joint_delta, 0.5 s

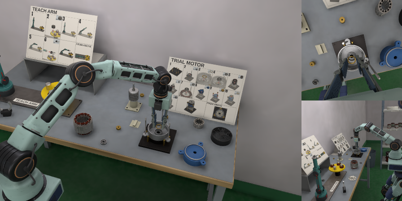R joints 15 57 -38 63 33 69 -51, 561 -355 105, 0 -1 -100, 1 -100 1, 30. Torso joints 385. Base. Camera -420 -580 1057, 75 21 -63, 29 -96 3

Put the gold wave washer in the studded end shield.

R503517510508505474497494
